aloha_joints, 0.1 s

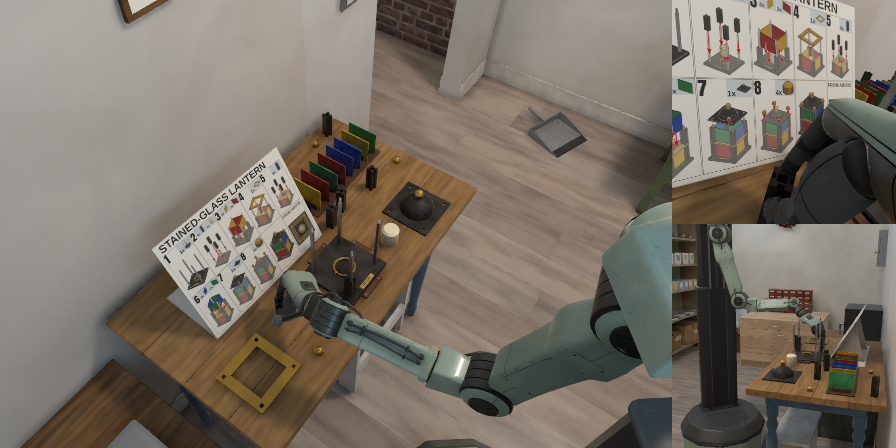R joints -62 11 83 -32 -53 74, 442 518 72, 11 40 -91, 99 7 15, 8, tips 19 36 148, 21 73 150, 8 52 81, -13 49 72. Torso joints 747. Base. Camera -252 419 1285, 61 -3 -79, -5 -100 1
[-1.074, 0.186, 1.453, -0.566, -0.931, 1.285, 0.07, 0.019, 0.036, 0.148, 0.021, 0.073, 0.150, 0.008, 0.052, 0.081, -0.013, 0.049, 0.072, 0.747, 0.000, 0.000, 0.000]

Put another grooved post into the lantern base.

[-1.074, 0.186, 1.457, -0.564, -0.934, 1.282, 0.00, 0.021, 0.050, 0.144, 0.023, 0.059, 0.146, 0.008, 0.052, 0.077, -0.013, 0.050, 0.069, 0.747, 0.000, 0.000, 0.000]
